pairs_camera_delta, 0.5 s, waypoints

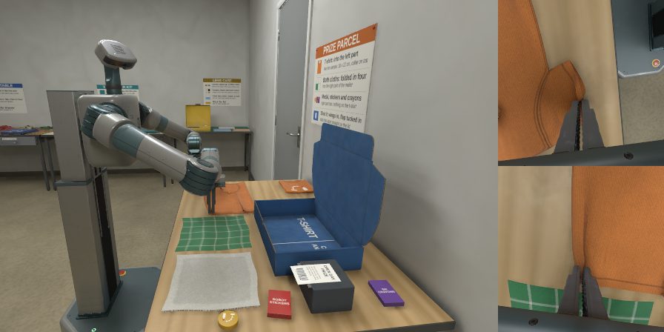R -174 204 1265, -1 97 26, 99 -2 14, 6. L -300 125 1550, -1 97 26, -99 2 -13, 5. Base. Camera 1302, 1 -97 -26

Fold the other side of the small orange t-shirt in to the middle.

R: position x=+9 y=-15 z=-3 rotation rx=+0.2 ry=-0.4 rz=+1.5 grip=+2 | L: position x=+29 y=-42 z=-7 rotation rx=-0.6 ry=-1.1 rz=+4.2 grip=+1 | base forward=+0 left=+0 turn_left=+0.0
